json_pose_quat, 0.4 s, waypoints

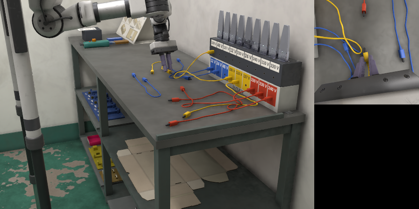R 732 85 43, 0 -42 -91, -100 -1 0, 13. Base. Camera 22 -1338 489, 39 85 -36, 91 -42 -1
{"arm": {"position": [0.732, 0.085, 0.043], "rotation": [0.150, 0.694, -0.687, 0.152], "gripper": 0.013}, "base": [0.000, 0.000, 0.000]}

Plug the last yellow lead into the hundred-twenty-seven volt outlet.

{"arm": {"position": [0.717, 0.050, 0.143], "rotation": [0.130, 0.780, -0.587, 0.174], "gripper": 0.000}}
